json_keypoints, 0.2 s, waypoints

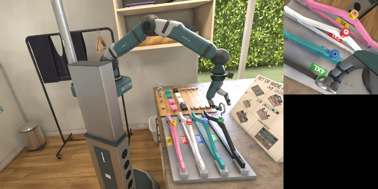R 103 -642 211, 15 -58 -80, -20 77 -60, 29, tips 15 23 124, 21 68 126, 4 66 125. Base. Camera -671 -659 603, 78 48 -39, 48 -87 -10
{"arm": {"points": [84.7, -572.0, 306.4, 107.5, -660.8, 225.2, 97.8, -623.1, 195.9], "thumb": [15.2, 23.1, 124.5], "index": [20.8, 68.0, 125.7], "middle": [4.0, 65.7, 125.1]}, "base": [0.0, 0.0, 0.000]}

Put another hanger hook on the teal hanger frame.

{"arm": {"points": [84.7, -572.1, 306.4, 107.8, -662.3, 226.4, 97.4, -621.7, 194.8], "thumb": [15.4, 22.3, 124.1], "index": [20.8, 70.0, 125.7], "middle": [4.0, 70.0, 125.1]}}
